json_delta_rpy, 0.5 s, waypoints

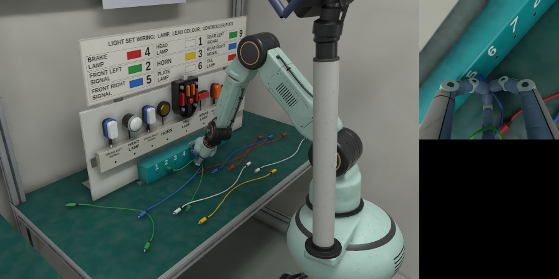R 554 -84 35, 62 -24 -75, -79 -18 -59, 2, tips 0 -8 130, 8 3 134, -10 2 134. Base. Camera -292 937 774, 54 -71 -44, -79 -62 2

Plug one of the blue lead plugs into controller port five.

{"arm": {"position": {"x": -6.8, "y": 0.0, "z": 0.7}, "rotation": {"roll": 0.0, "pitch": 0.1, "yaw": 0.2}, "grip": 0.00, "thumb": {"thumb_x": 0.0, "thumb_y": 2.1, "thumb_z": -1.5}, "index": {"index_x": -9.7, "index_y": -3.3, "index_z": -7.6}, "middle": {"middle_x": 9.8, "middle_y": -3.4, "middle_z": -7.2}}, "base": {"forward": 0.0, "left": -0.3, "turn_left": 0.0}}
